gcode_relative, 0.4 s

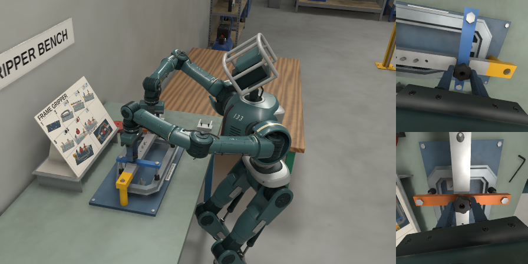R 434 -198 167, 0 0 -100, -95 32 0, 38. L 566 25 167, 0 0 -100, 58 82 0, 38. Base. Camera 779 1351 1086, -30 -80 -51, -95 32 5

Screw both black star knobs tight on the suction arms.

T1 G91 G1 X0.0 Y-0.1 Z0.0 A0.3 B-0.1 C-0.1 S50.5
T2 G91 G1 X0.5 Y-0.3 Z-0.1 A0.2 B0.2 C0.1 S50.5
